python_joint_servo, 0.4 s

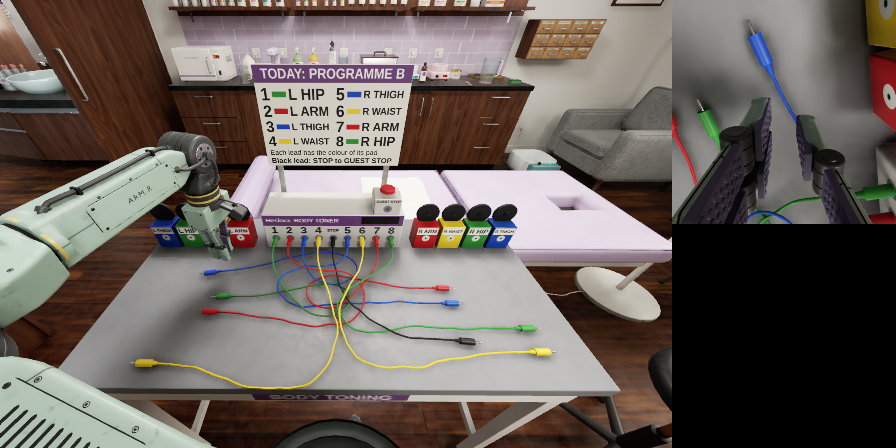R joints -80 109 87 95 -108 -91 -92, 675 272 82, 1 3 -100, 97 -23 0, 18. Torso joints 590. Base. Head 0 39. Camera 242 0 511, 78 0 -63, 0 -100 0
arm.servo_j([-1.404, 1.903, 1.515, 1.659, -1.878, -1.592, -1.607])
arm.gripper.move(0.018)
torso.move(0.590)
base.move(0.000, 0.000, 0.000)
head.move(-0.001, 0.680)

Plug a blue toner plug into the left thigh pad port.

arm.servo_j([-1.430, 1.917, 1.562, 1.591, -1.888, -1.580, -1.888])
torso.move(0.591)
